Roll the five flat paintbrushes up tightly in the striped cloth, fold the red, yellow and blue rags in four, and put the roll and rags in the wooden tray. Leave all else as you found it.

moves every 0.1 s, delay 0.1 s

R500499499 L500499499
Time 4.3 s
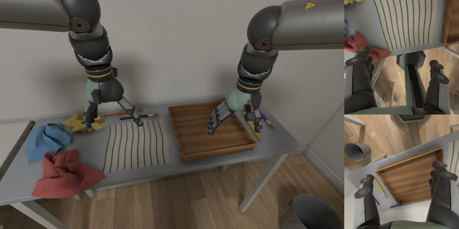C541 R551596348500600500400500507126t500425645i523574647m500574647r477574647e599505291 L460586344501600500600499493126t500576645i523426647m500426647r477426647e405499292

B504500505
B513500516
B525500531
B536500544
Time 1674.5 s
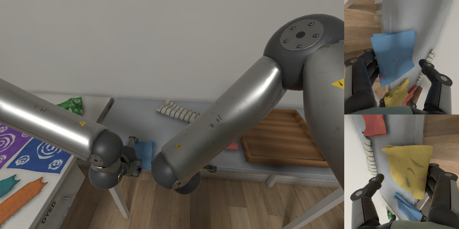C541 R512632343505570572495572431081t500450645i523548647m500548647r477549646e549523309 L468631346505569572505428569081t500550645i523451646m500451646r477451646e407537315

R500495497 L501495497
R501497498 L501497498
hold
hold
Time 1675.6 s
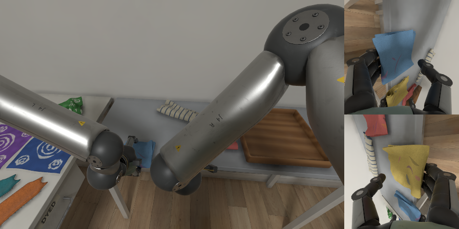C541 R512630342505570572495572431070t500455645i523542647m500542647r477542646e548520308 L468630345505569572505428569070t500546645i523458646m500458646r477458646e409535315

R501502497t500507500i500488500m500489500r500488500 L501501497t500492500i500512500m500512500r500512500
Rt500509500i500488500m500488500r500488500 L501501497t500491500i500512500m500512500r500512500
R500501498t500511500i500488500m500488500r500488500 L501501497t500489500i500511500m500512500r500512500
R500501497t500512500i500488500m500488500r500489500 L501501497t500488500i500511500m500512500r500512500
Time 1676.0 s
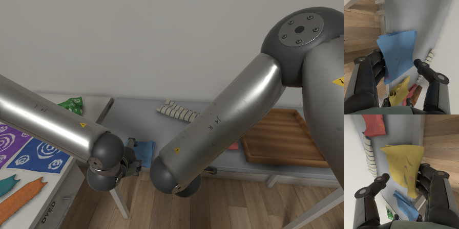C541 R512631341505570572494572431048t500464645i523529647m500529647r477528646e547521308 L468630344505569572505428569047t500536645i523472646m500472647r477472647e409535315

R500502496t500512500i500488500m500488500r500489500 L501501496t500488500i500511500m500512500r500512500
R501502496t500512500i500494500m500494500r500495500 L501502496t500488500i500506500m500505500r500505500
R501502497t500512500i500494500m500494500r500495500 L500502496t500488500i500505500m500505500r500505500
R500501497t500502499i500498499m500497499r500499500 L500501497t500499500i500501500m500502500r500502500
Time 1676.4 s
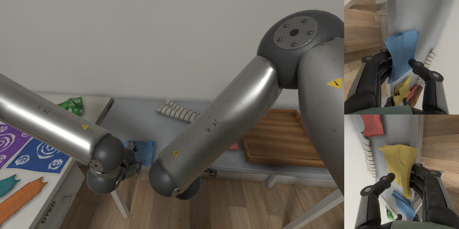C541 R512632340505570572495572431021t500477645i523516647m500516647r477516647e546522308 L468631343505569572505428569021t500523645i523484646m500484647r477484647e411536316

R500501497t500505498i500494499m500494499r500495499 L501501497t500497498i500504499m500505499r500505499
R501501497t500503500i500499500m500499500r500498500 L501501496t500498500i500502500m500502500r500502500
R501501497t500504499i500499499m500499499 L501501496t500496500
R501502497t500508498i500497499m500497499r500497499 L501501496t500497501
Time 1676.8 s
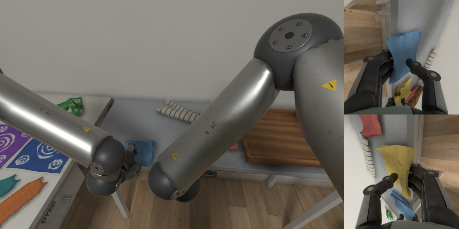C541 R512633339505570572494572431011t500484644i523512646m500512646r477513646e545522308 L467632343505569572505428569012t500518644i523487646m500488646r477488646e411537317

R500502497t500501500i500501500m500501500r500499500 L501501497t500499500i500501500m500502500r500502500
R500502496t500501500i500499500m500499500r500499500 L501501496t500495498i500504499m500505499r500505499
R500501496t500505498i500497499m500497499r500497499 L501502496t500500501i500499500m500501500r500501500
R501502496t500508497i500495499m500495499r500495499 L501502496t500499500i500499500m500498500r500498500
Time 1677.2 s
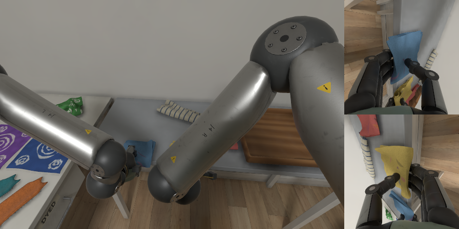C541 R512634338505570572494572431006t500487644i523511646m500511646r477512646e544523308 L467633342505569572505428569007t500515644i523488646m500490646r477489647e412537317

R501502497t500506498i500496499m500496499r500496499 L501501497t500500501
R501502497t500503499i500499500m500498500 L501501496
R500501497t500501500r500500501 L501501496
R500501497t500500501i500501501m500498500 L501501496
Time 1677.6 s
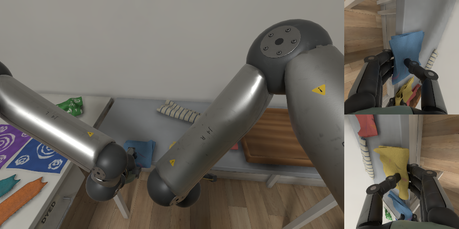C541 R512635337505570572494572431002t500491643i523507645m500510646r477508645e543524309 L467634341505569572505428569008t500514645i523487646m500488646r477488647e414538318

R501501497t500499501m500499500r500501501 L501501497
L501501497
hold
Rt500499500 L501499498
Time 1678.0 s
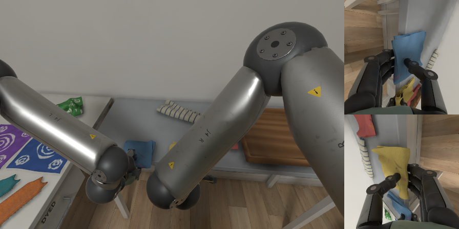C541 R512636336505570572494572431003t500489644i523509646m500510646r477509646e542525309 L467635340505569572505428569008t500514645i523487646m500488646r477488647e415539319

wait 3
Rt500499501 Lt500488495m500508497
Ri500501501
Lt500489495m500508497
Lt500491496m500507497
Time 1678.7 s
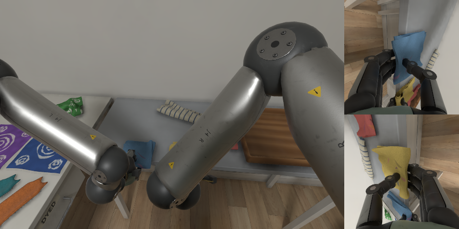C541 R512636336505570572494572431004t500488645i523509646m500509646r477509646e542525309 L467635340505569572505428569001t500509643i523487646m500491645r477488647e415539319

hold
Rt500501500i500499500
hold
hold
Rm500499500
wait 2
Rt500512495m500493497
hold
Rm500493497
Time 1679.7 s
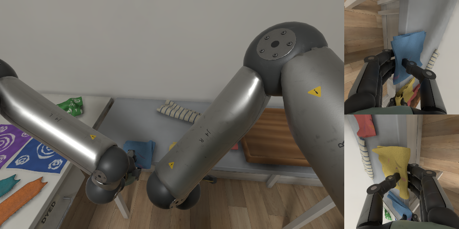C541 R512636336505570572494572431002t500490644i523509647m500509646r477509646e542525309 L467635340505569572505428569000t500508643i523487646m500490645r477487647e415539319

Rt500510495
hold
Rm500492497
hold
Rm500492497
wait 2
R500497499 L501497499
R501494501 L501493501
R501489503 L502488503
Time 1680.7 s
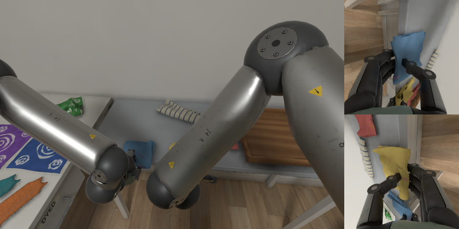C541 R512635337505570572495572431001t500492644i523509647m500510647r477510647e542525309 L467635340505569572505428569000t500508643i523487646m500490645r477487647e415539319

R501484504 L502484504
R501480506 L502481506
R502478508 L503478508500500501500
R502478510 L503478510e488483490
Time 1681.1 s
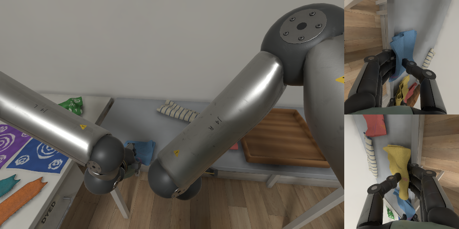C541 R512628339505570572495572431001t500492644i523509647m500510647r477510647e547520308 L467628343505569572505428569000t500508643i523487646m500490645r477487647e411534316

R502478511 L502479510
R501478511 L502478511500500500500
R501479510e514486494 L502479510
R502480509501499500500 L502481509
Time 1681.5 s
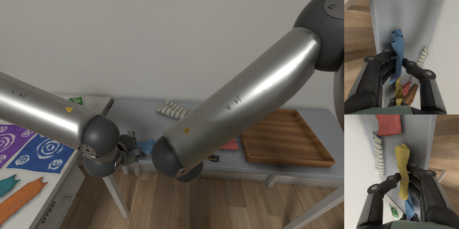C541 R512619344506570571495572430001t500492644i523509647m500510647r477510647e554513306 L468619348505569572505428569000t500508643i523487646m500490645r477487647e406528311

R502483507 L502484508
R502489505500500500500 L502488505
R501492503 L501492503
R501496501
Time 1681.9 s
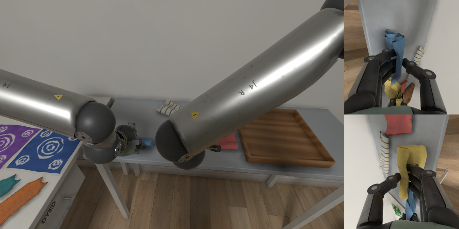C541 R513613348505569572495572431001t500492644i523509647m500510647r477510647e558509303 L468613351505570572505428569000t500508643i523487646m500490645r477487647e403525308

hold
L501499499
hold
hold
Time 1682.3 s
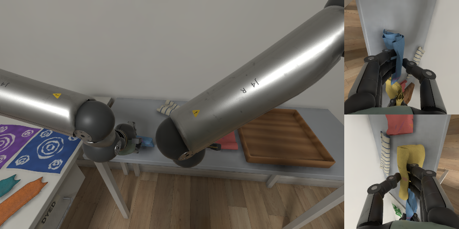C541 R513613348505569572495572431001t500492644i523509647m500510647r477510647e559508303 L468612352505569572505428569000t500508643i523487646m500490645r477487647e403524308

R500499499
hold
hold
hold
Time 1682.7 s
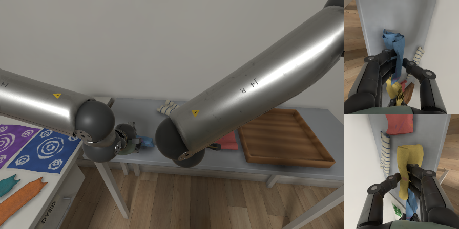C541 R513613348505569572495572431001t500492644i523509647m500510647r477510647e559508303 L468612352505569572505428569000t500508643i523487646m500490645r477487647e403524308

hold
hold
hold
hold
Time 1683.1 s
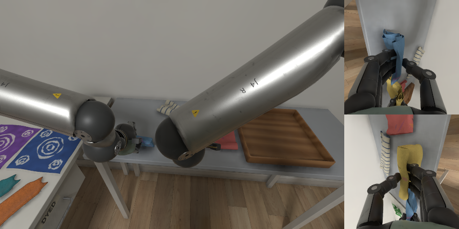C541 R513613348505569572495572431001t500492644i523509647m500510647r477510647e559508303 L468612352505569572505428569000t500508643i523487646m500490645r477487647e403524308

hold
hold
hold
hold
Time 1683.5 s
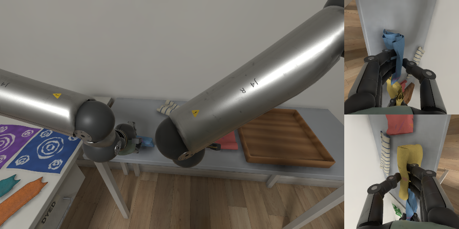C541 R513613348505569572495572431001t500492644i523509647m500510647r477510647e559508303 L468612352505569572505428569000t500508643i523487646m500490645r477487647e403524308

hold
hold
hold
hold
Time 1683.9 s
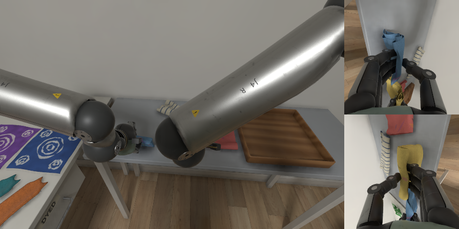C541 R513613348505569572495572431001t500492644i523509647m500510647r477510647e559508303 L468612352505569572505428569000t500508643i523487646m500490645r477487647e403524308

hold
hold
hold
hold
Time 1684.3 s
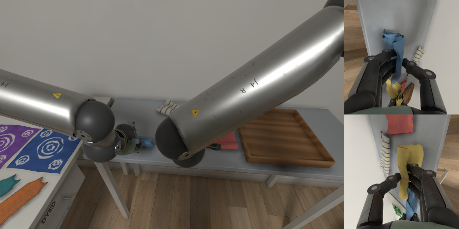C541 R513613348505569572495572431001t500492644i523509647m500510647r477510647e559508303 L468612352505569572505428569000t500508643i523487646m500490645r477487647e403524308

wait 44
R502497501 L502496501
R504494503 L503493504
R507488507 L504489508
R510484512 L505484512
R512480515 L505479516
